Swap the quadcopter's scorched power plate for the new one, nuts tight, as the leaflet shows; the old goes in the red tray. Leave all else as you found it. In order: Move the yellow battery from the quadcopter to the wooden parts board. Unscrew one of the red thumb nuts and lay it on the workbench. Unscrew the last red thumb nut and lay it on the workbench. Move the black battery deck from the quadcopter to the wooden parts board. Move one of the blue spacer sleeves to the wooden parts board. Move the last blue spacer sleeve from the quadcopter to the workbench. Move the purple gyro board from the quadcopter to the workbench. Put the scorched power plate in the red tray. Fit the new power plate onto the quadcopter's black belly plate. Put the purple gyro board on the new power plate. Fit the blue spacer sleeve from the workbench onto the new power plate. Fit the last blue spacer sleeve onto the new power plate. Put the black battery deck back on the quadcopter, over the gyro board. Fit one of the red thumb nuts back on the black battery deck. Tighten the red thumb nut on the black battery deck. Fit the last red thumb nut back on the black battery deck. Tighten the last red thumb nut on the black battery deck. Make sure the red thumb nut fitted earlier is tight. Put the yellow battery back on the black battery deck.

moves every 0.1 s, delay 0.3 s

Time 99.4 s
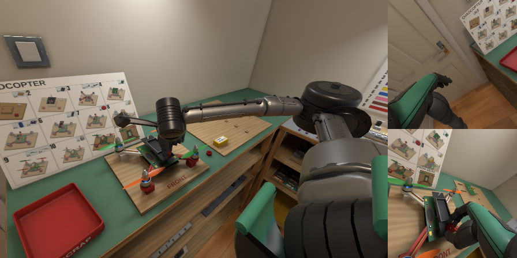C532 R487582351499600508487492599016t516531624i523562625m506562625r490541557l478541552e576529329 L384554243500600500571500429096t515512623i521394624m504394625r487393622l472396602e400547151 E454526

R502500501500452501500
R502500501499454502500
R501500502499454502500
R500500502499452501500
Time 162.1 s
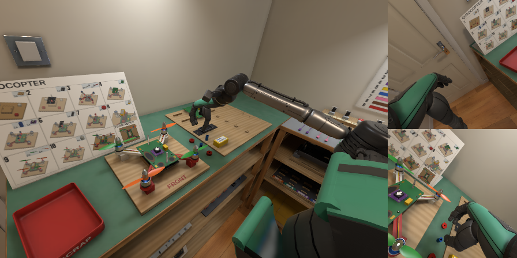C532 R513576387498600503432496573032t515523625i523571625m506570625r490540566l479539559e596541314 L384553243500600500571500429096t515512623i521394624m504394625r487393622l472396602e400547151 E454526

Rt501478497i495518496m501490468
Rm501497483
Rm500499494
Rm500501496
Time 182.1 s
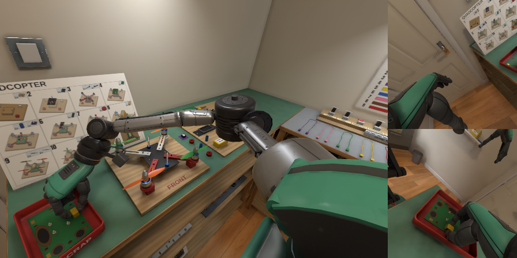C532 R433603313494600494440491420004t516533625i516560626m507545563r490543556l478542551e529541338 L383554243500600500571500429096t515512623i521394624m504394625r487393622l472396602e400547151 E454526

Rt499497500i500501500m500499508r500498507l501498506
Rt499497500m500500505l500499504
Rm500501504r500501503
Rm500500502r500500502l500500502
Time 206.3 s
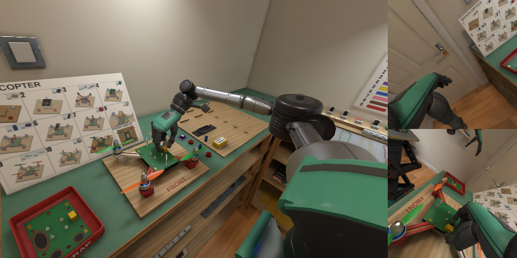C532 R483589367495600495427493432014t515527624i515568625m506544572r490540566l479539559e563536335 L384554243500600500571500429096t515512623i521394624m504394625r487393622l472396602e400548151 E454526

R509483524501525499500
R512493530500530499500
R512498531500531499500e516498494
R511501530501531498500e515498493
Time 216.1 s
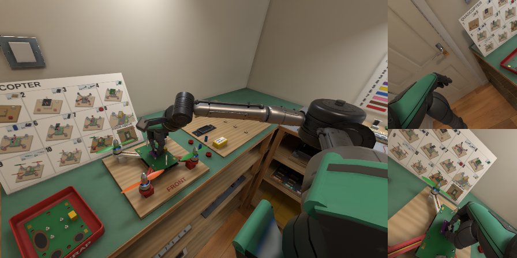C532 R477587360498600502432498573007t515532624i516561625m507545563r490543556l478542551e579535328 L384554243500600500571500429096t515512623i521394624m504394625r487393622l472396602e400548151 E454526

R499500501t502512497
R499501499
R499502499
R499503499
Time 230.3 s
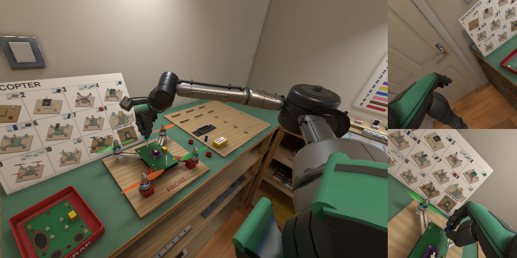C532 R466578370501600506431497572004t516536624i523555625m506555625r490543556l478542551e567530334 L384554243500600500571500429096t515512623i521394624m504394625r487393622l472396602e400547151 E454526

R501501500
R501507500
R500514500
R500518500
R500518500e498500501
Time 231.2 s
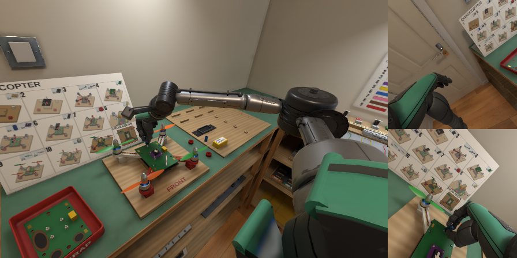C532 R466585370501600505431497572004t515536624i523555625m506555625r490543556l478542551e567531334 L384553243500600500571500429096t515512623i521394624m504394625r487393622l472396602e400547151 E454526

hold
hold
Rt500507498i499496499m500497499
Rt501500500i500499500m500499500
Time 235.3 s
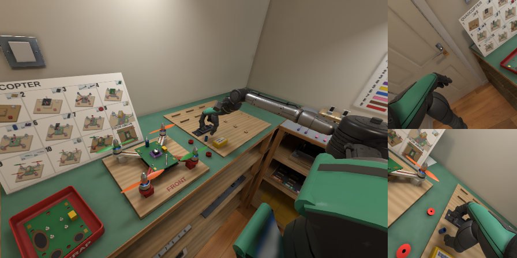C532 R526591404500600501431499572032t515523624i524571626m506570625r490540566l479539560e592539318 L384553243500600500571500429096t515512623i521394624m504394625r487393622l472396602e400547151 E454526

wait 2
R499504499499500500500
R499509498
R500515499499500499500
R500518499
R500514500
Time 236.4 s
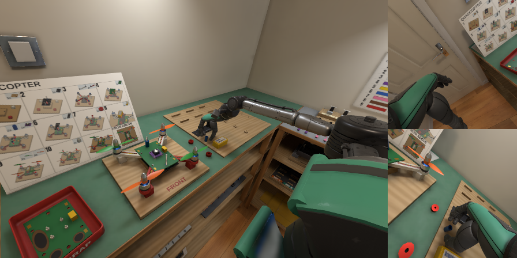C532 R526599403501600499431501572032t515523624i524571626m506570625r490540566l479539560e591539319 L384553243500600500570500429096t515512623i521394624m504394625r487393622l472396602e400547151 E454526

R500500500
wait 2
Rt500502501i500497500m500497500
Rt500504501i500494500m500495500
Rt500504500
Rt500506500i500494500m500495500
Rt500506500i500494500m500495500
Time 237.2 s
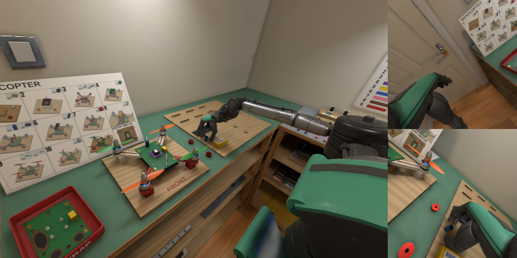C532 R526600403501600499431501572032t515523624i524570626m506570625r490540566l479539560e591539319 L384553243500600500571500429096t515512623i521394624m504394625r487393622l472396602e400547151 E454526

Ri500494500m500495500
Rt500505500i500494500m500495500
Rt500505500i500494500m500495500
Rt500505500i500494500m500495500
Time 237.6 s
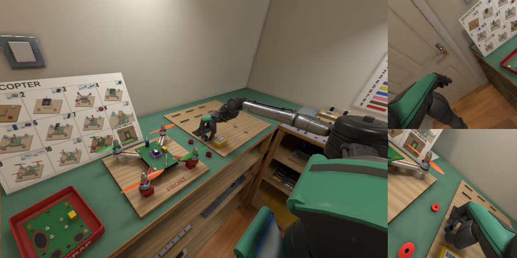C532 R526600403501600500431501572018t515530625i524563626m506563625r490540566l479539560e591539319 L384553243500600500571500429096t515512623i521394624m504394625r487393622l472396602e400547151 E454526

Rt500506500i500493500m500495500
Rt500502499i500497499m500499499
R501496500t500508497i499496498m500497498r500500499l500500499
R501491500t501514495i498494497m500495497r500500497l500500497
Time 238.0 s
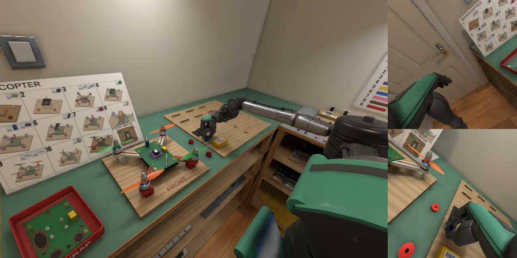C532 R526600403501600500431501572007t515534625i524556626m506557626r490540566l479539560e591539319 L384553243500600500571500429096t515512623i521394624m504394625r487393622l472396602e400547151 E454526

R500485500t502517494i498496497m500494497
R500483499t503514496i499498498m500495498r500500497l501500497
R500487499t503512496i499497497r500500497l501501498
R500495500i499494497l501501498
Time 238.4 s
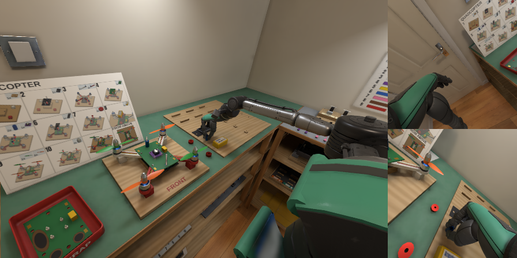C532 R526598403501600500431501572004t514535625i524552626m506556625r490540565l479539558e591539319 L384553243500600500571500429096t515512623i521394624m504394625r487393622l472396602e400547151 E454526

Rm500494497r500500497l500500498
hold
Rm500493497r500501497l500500498
Rt502512496l500501498
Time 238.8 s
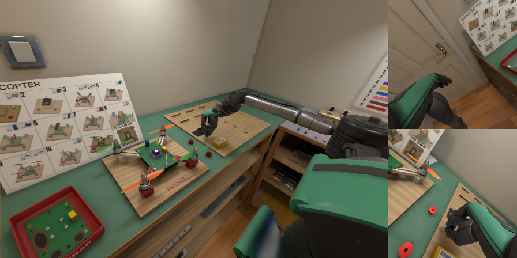C532 R526593403501600500431501572004t515537624i524555626m506557626r490540561l479540555e592539319 L384553243500600500571500429096t515512623i521394624m504394625r487393622l472396602e400547151 E454526

R498497497i498493497r500501498
R494493492r500501498l500501498
R489486484t502513496
R484479476501500500500r500501499l500501499
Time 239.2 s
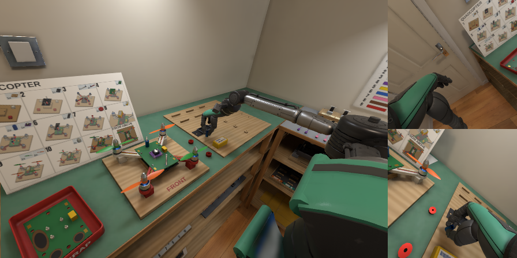C532 R526593403501600500431501572004t515537624i525554625m507557625r490541558l479540553e591539319 L384553243500600500571500429096t515512623i521394624m504394625r487393622l472396602e400547151 E454526

R479473469t502514495i497492497m499492496r499502499
R475470464501500500500t502515495
R473471462501500500500
R472476460501500500500
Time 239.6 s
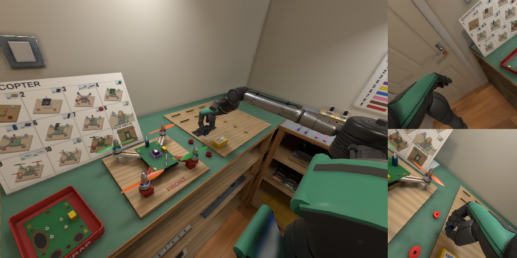C532 R521588397500600500431500572003t516537624i525554625m507557625r490542556l478542551e594539316 L384553243500600500571500429096t515512623i521394624m504394625r487393622l472396602e400547151 E454526

R471482457e500501500
R469487456501500500500e498501502
R468490455e495499505
R468491455501499500500e492496508
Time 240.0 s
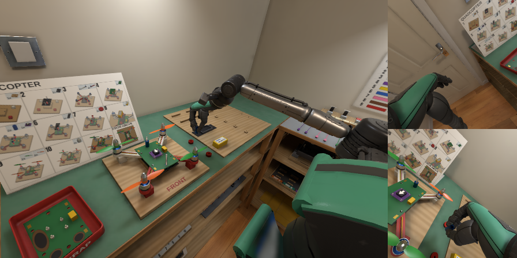C532 R510577381500600503431498572003t516537624i524555626m506557625r490543556l478542551e596539314 L384553243500600500571500429096t515512623i521394624m504394625r487393622l472396602e400547151 E454526

R470493456e490495511
R472496460e487495512
R479500469500500501500
R488505482
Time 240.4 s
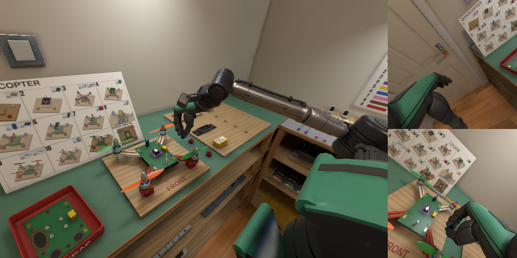C532 R497571362500600505431497572003t516537624i524555626m506557625r490543556l478542551e594538316 L384553243500600500570500429096t515512623i521394624m504394625r487393622l472396602e400547151 E454526

R495506492500500500500t501514495
R498505497
R499503498
hold
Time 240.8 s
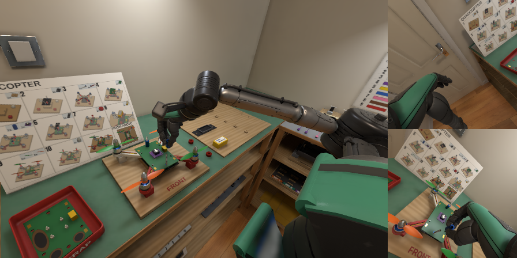C532 R488571350499600506431495572003t516537624i524555626m506557625r490543556l478542551e590537320 L384553243500600500571500429096t515512623i521394624m504394625r487393622l472396602e400547151 E454526

hold
R500500500
hold
hold
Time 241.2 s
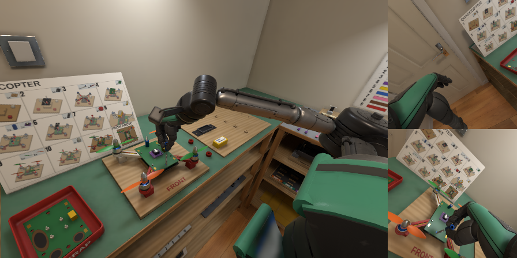C532 R487573348500600506431496572003t516537624i524555626m506557625r490543556l478542551e589537321 L384553243500600500570500429096t515512623i521394624m504394625r487393622l472396602e400547151 E454526

R500502498
R499504497500499501500
R499506497
R500506498500499501500
R500506500
R500505502
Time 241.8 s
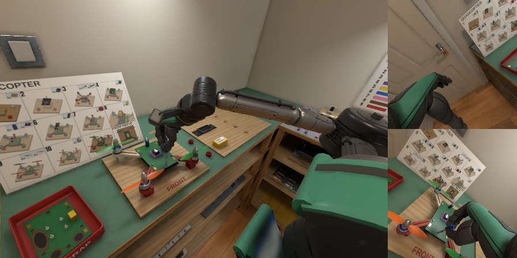C532 R487574348499600506431495572003t516537624i524555626m506557625r490543556l478542551e590537320 L384553243500600500571500429096t515512623i521394624m504394625r487393622l472396602e400547151 E454526

R500504502
R500503502
R500503501t500514495
R500503500
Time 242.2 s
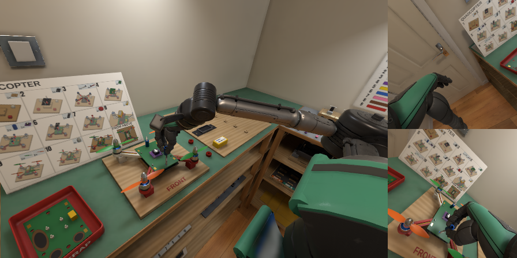C532 R487577348498600506430495571003t516537624i524555626m506557625r490543556l478542551e590537320 L384553243500600500571500429096t515512623i521394624m504394625r487393622l472396602e400547151 E454526

R500503500
R500502500
hold
hold
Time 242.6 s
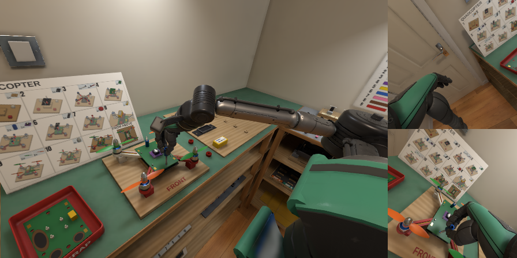C532 R487578348498600505430495571003t515537624i524555625m506557625r490543556l478542551e590537320 L384553243500600500571500429096t515512623i521394624m504394625r487393622l472396602e400547151 E454526

R500507499
R500515499
R500519500
R500518500
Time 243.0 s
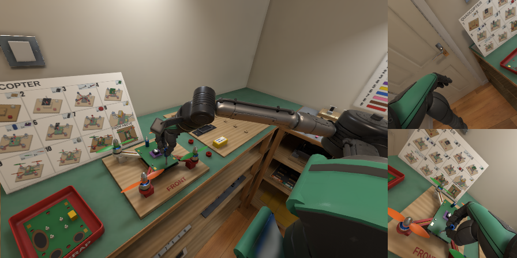C532 R487579348498600506430495571003t515537624i524555625m506557625r490543556l478542551e590537320 L384553243500600500570500429096t515512623i521394624m504394625r487393622l472396602e400547151 E454526

R500514500
R500508499
R500504500
hold
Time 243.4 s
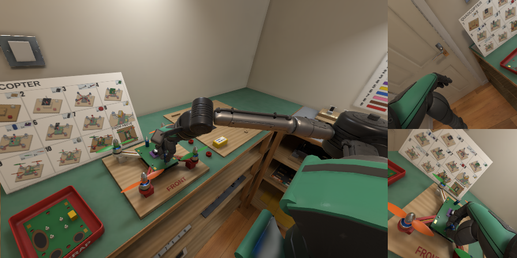C532 R487586348498600505430495571003t515537624i524555625m506557625r490543556l478542551e590538320 L384553243500600500570500429096t515512623i521394624m504394625r487393622l472396602e400547151 E454526

R500500500
hold
hold
Rt500507498i499496499m500496498
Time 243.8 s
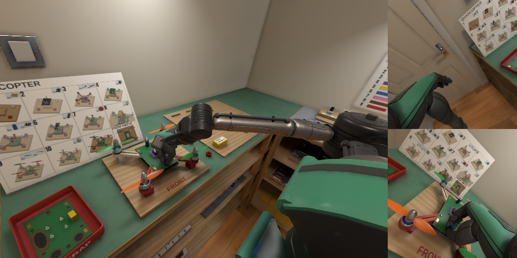C532 R487588348498600506430495571003t515537624i524555625m506557625r490543556l478542551e590538320 L384553243500600500570500429096t515512623i521394624m504394625r487393622l472396602e400547151 E454526

Rt500501500i500499500m500499500
Rt500499500i500501500m500501500
Rt500499500i500502500m500502500
Rt500498500m500502500
Rt500498500i500503500m500503500
Rt500491500i500510500m500509500r500498504l500499503
Rt500489500i500513500m500512500r500499504
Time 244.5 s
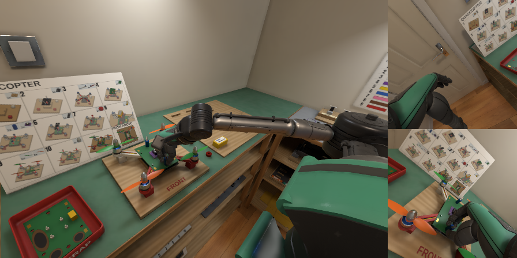C532 R487588348498600506430495571008t515535624i524557626m506559625r490543556l478542551e590538320 L384553243500600500571500429096t515512623i521394624m504394625r487393622l472396602e400547151 E454526

Rm500509500r500498507l501498506
Rr500500504l501499503
Rr500500503l501498503
Rr500500502l501499503
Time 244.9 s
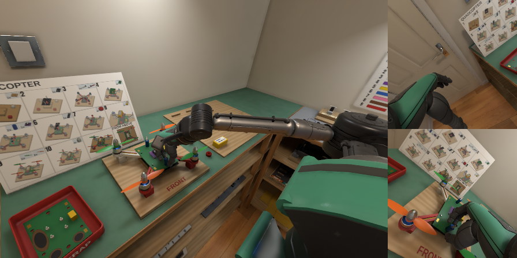C532 R487588348498600506430495571027t515526625i524568626m506569625r490542559l478541554e590538320 L384553243500600500571500429096t515512623i521394624m504394625r487393622l472396602e400547151 E454526

Rr500500502
Rr500500502l500500502
hold
R500499500r500499501
R500494500
R500486500r500499501
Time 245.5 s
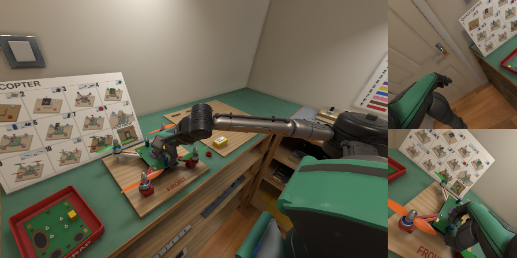C532 R487588348498600506430495571033t515523624i524571626m506571625r490541565l479539559e590538320 L384553243500600500570500429096t515512623i521394624m504394625r487393622l472396602e400547151 E454526

R502477503
R504468508
R510470521
R518483537499500499500
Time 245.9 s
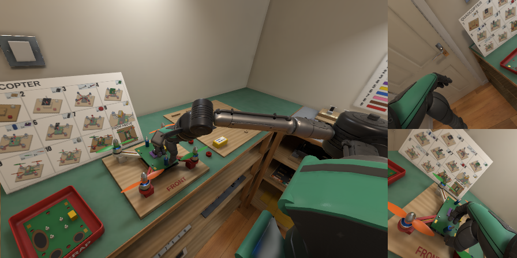C532 R487584348498600506430495571033t515523624i524571626m506571625r490540566l478539559e590538320 L384553243500600500570500429096t515512623i521394624m504394625r487393622l472396602e400547151 E454526

R524496548
R525502551499500500500e504505496 Le500500501
R525505551499500500500
R525506551
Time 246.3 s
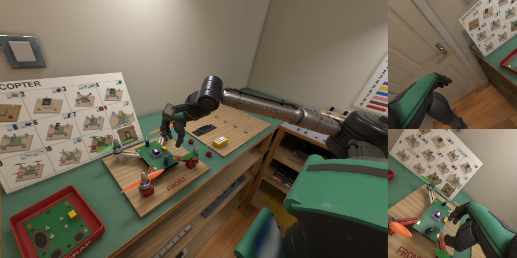C532 R492575360499600505430496571033t515523624i524571626m506571625r490540566l478539559e592537318 L384553243500600500571500429096t515512623i521394624m504394625r487393622l472396602e400547151 E454526

R525510550499501500500
R524512550
R524515549
R524518548500500499500
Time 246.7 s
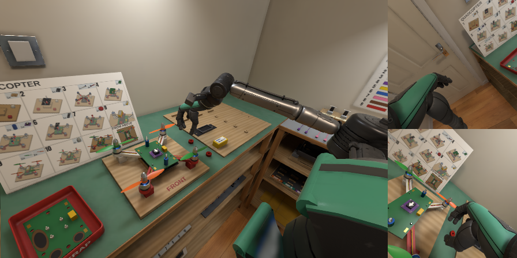C532 R503577381499600503430497571033t515523624i524571626m506571625r490540566l478539560e593538318 L384553243500600500570500429096t515512623i521394624m504394625r487393622l472396602e400547151 E454526

R523519548
R523519548500501500500
R523519546500501500500
R521518543e473497519
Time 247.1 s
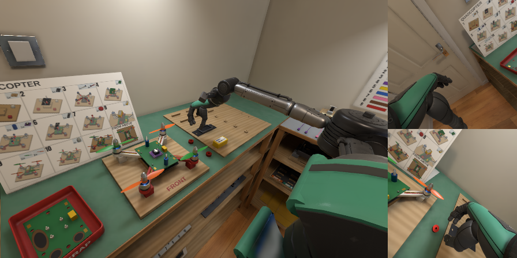C532 R513584402500600501430499571033t515523624i524571626m506571625r490540566l478539560e588538321 L384553243500600500571500429096t515512623i521394624m504394625r487393622l472396602e400547151 E454526

R516514535500500500500
R510508523
R506506512
R503502506
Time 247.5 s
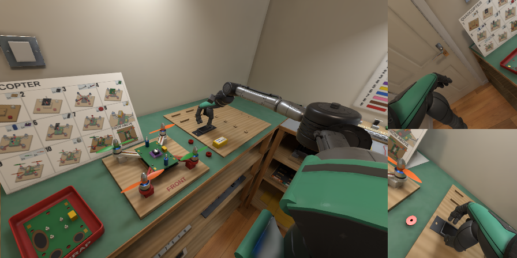C532 R523592421500600500430500572033t515523624i524571626m506571625r490540566l478539560e579537328 L384553243500600500571500429096t515512623i521394624m504394625r487393622l472396602e400547151 E454526

R501501503
R501501502
hold
hold
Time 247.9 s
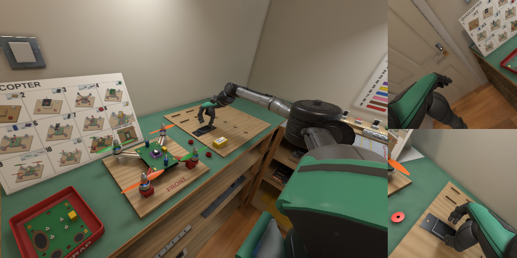C532 R525594426500600500430500572033t515523624i524571626m506571625r490540566l478539560e572538332 L384554243500600500571500429096t515512623i521394624m504394625r487393622l472396602e400547151 E454526

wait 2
R501504500t500495500i500505500m501504500
R502509501499500499500t500489500i500511500m501510500
R502515501t500487500i500513500m500512500
R500517501m500509500
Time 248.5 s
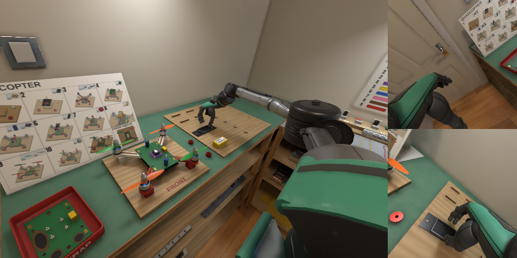C532 R525594426500600500430499572033t515523624i524571626m506571625r490540566l478539560e572538332 L384554243500600500571500429096t515512623i521394624m504394625r487393622l472396602e400547151 E454526

R500514500
R501508500
R501503500
R500501500
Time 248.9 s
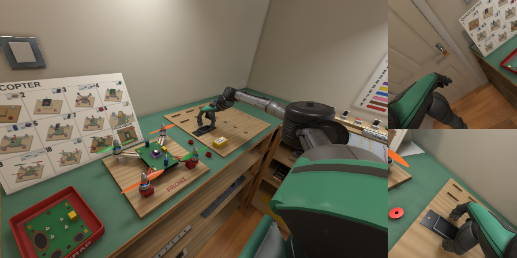C532 R526600427501600499430501572057t514511625i524583626m506583625r490540566l478539560e570539333 L384554243500600500571500429096t515512623i521394624m504394625r487393622l472396602e400547151 E454526

hold
hold
hold
Rt501506500i500496500m500494500
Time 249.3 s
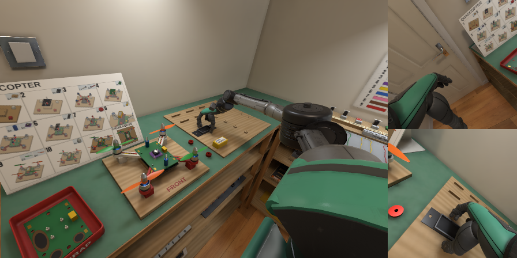C532 R526602427500600500430501572060t514510624i524584626m506584625r490540566l478539560e570540333 L384554243500600500571500429096t515512623i521394624m504394625r487393622l472396602e400547151 E454526

Rt501512500i500490500m500489500
Rt500512500i500490500m500488500
Rt500511500i500488500m500489500
Rt500503500m500494500
Rt500502499i499497499m500498499
Rt501511497i499496498m500496497r500501498l500500498
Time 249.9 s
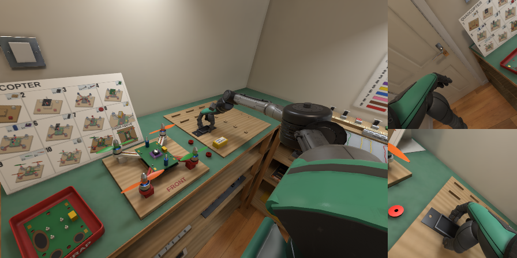C532 R526602427501600500430501572041t515519625i524576626m506575626r490540566l478539560e570540333 L384554243500600500571500429096t515512623i521394624m504394625r487393622l472396602e400547151 E454526

Rt502520495i499493498m499493497r500500497l501500497
R500498500t502521495i499491498m499491497
R500494499i499490498m500490497r500500497l501501497
R500488499i499489498r500500497
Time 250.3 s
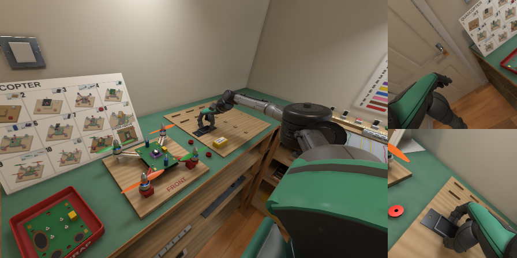C532 R526602427501600500430501572038t515519624i524572626m507572625r490540566l478539559e570540333 L384554243500600500571500429096t515512623i521394624m504394625r487393622l472396602e400547151 E454526

R500482500t501520496l501501498
R500483500r500500497l500500498
hold
Rt501520495r500501497l500500498
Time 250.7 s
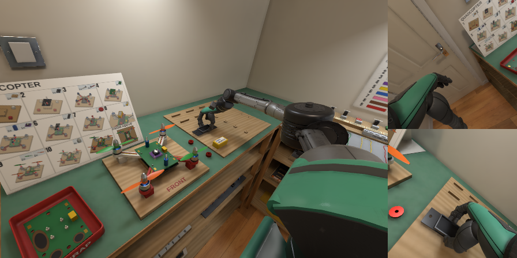C532 R526600427501600500430501572036t516521624i524572625m507572625r490540562l479540555e570539333 L384554243500600500571500429096t515512623i521394624m504394625r487393622l472396602e400547151 E454526

R500500500
hold
R498498497500499500500t502520495r500501498l500501499
R494494492500496500500
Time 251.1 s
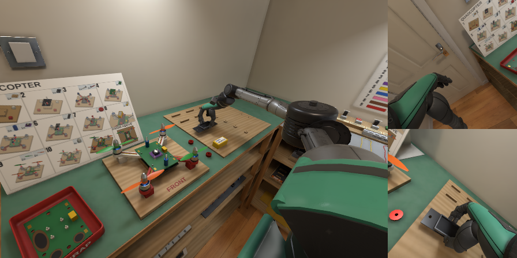C532 R526596427500600500430501572036t515521624i524572626m507572625r490541558l479540553e571538333 L384554243500600500571500429096t515512623i521394624m504394625r487393622l472396602e400547151 E454526

R488489484500491500500
R482484476500485500500r500501499l500501499
R476479468500481500500
R471475462500477500500
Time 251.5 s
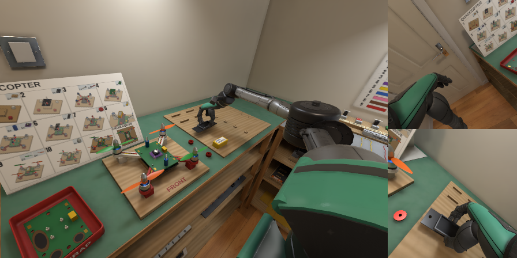C532 R524594424501600500427501569036t515521624i524572626m507572625r490542556l478541552e572538332 L384554243500600500571500429096t515512623i521394624m504394625r487393622l472396602e400547151 E454526

R469474459499475500500
R468475457499474500500
R466478456499473500500e500494501
R465483455499472500500e496494502
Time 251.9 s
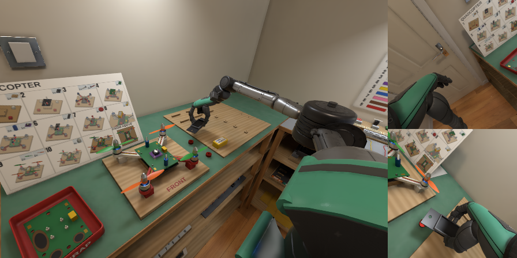C532 R514585411501600501411501545036t515521624i524572626m507572625r490542556l478542551e577537330 L384554243500600500571500429096t515512623i521394624m504394625r487393622l472396602e400547151 E454526

R464487454499472500500e492495504
R464491453499472500500
R464492452499471500500
R464494452499471500500
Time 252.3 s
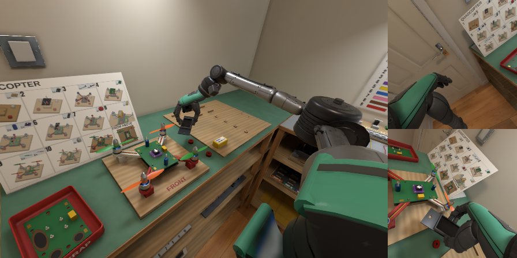C532 R500577392502600501400502507036t515521624i524572626m507572625r490542556l478542551e577535329 L384553243500600500570500429096t515512623i521394624m504394625r487393622l472396602e400547151 E454526

R464494453499471500500
R464495453499472500500e477494509
R466496456499474500500
R471498461499477501500
